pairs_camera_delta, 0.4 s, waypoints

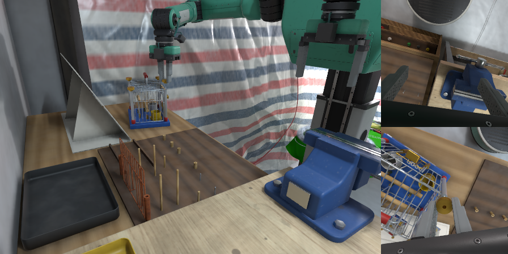R -97 -185 937, -2 92 38, 86 21 -47, 23. L 310 -118 567, -2 92 39, 59 32 -74, 110. Base. Camera 387, 2 -92 -39

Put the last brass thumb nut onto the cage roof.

R: position x=-1 y=+8 z=+3 grip=-10 | L: position x=+0 y=+0 z=+0 rotation rx=+0.1 ry=+0.0 rz=+0.0 | base forward=+0 left=+0 turn_left=+0.0
